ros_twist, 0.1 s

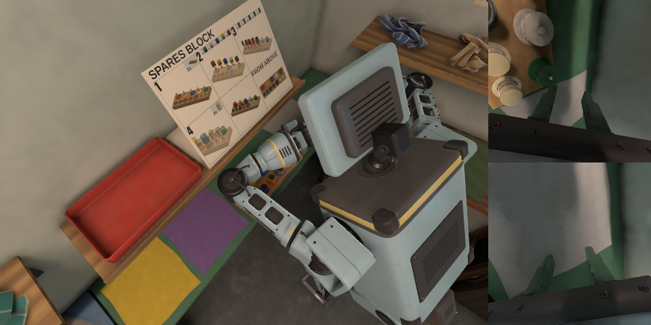R 579 -254 54, 47 8 -88, 87 15 47, 50. L 518 -11 108, 65 -10 -76, 75 -10 65, 41. Base. Camera 68 498 969, 45 -30 -84, -63 -78 -6

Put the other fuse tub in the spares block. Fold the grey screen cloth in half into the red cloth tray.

right_twist: {linear: {x: 0.016, y: -0.031, z: -0.003}, angular: {x: -0.06, y: 0.21, z: 0.01}}
right_gripper: {position: 0.053}
left_twist: {linear: {x: 0.045, y: -0.142, z: 0.002}, angular: {x: 0.05, y: 0.16, z: 0.40}}
left_gripper: {position: 0.047}
cmd_vel: {linear: {x: 0.000, y: 0.000}, angular: {z: 0.00}}
